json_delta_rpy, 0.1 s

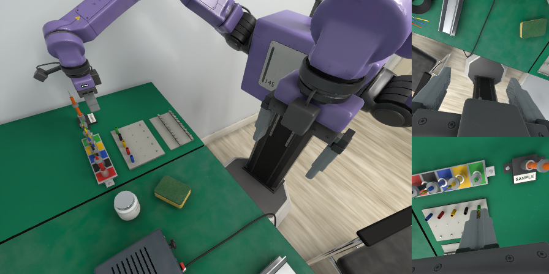R 567 -419 149, -1 1 -100, -17 -98 0, 4. L 431 137 340, 0 0 -100, 0 -100 0, 94. Base. Camera 692 182 600, -51 -44 -74, -71 70 7

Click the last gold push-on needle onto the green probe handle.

{"right": {"position": {"x": 7.7, "y": -1.5, "z": -1.3}, "grip": 0.00}}
